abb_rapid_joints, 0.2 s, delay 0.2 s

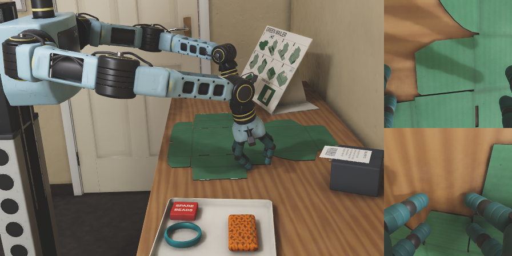R joints 85 30 -101 58 -84 59 25, 649 -189 24, 24 19 -95, -97 -1 -25, 35, tips 19 -27 131, 19 24 130, -19 27 131, -19 -27 131. L joints 76 32 -85 66 -99 66 -57, 632 171 30, 24 -19 -95, -4 -98 18, 112, tips 19 66 131, 19 -66 131, -19 -66 131, -19 66 131. Torso joints 668. Base. Camera 530 -1318 534, -4 94 -34, 100 3 -5
T_ROB_R: MoveAbsJ [84.7,29.8,-100.8,58.5,-83.7,58.5,25.4], vmax, fine, tool0;
T_ROB_R: g_MoveTo 34.7;
T_ROB_R: Set_thumb [18.6,-27.0,131.1];
T_ROB_R: Set_index [18.6,23.9,130.3];
T_ROB_R: Set_middle [-18.6,27.2,131.2];
T_ROB_R: Set_ring [-18.6,-27.2,131.2];
T_ROB_L: MoveAbsJ [76.4,32.3,-84.6,66.5,-98.7,65.7,-57.0], vmax, fine, tool0;
T_ROB_L: g_MoveTo 111.7;
T_ROB_L: Set_thumb [18.6,66.1,131.0];
T_ROB_L: Set_index [18.6,-66.0,131.1];
T_ROB_L: Set_middle [-18.6,-66.1,131.1];
T_ROB_L: Set_ring [-18.6,66.1,131.0];
Set_torso [667.7];
Set_base [0.0,0.0,0.0];

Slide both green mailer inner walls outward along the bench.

T_ROB_R: MoveAbsJ [87.0,40.8,-103.8,79.7,-89.8,56.4,37.2], vmax, fine, tool0;
T_ROB_R: g_MoveTo 39.4;
T_ROB_R: Set_thumb [18.6,-27.0,131.4];
T_ROB_R: Set_index [18.6,28.7,131.3];
T_ROB_R: Set_middle [-18.6,27.5,131.4];
T_ROB_R: Set_ring [-18.6,-27.5,131.4];
T_ROB_L: MoveAbsJ [75.3,42.0,-85.9,85.3,-102.3,65.6,-46.9], vmax, fine, tool0;
Set_base [0.2,-0.1,0.0];
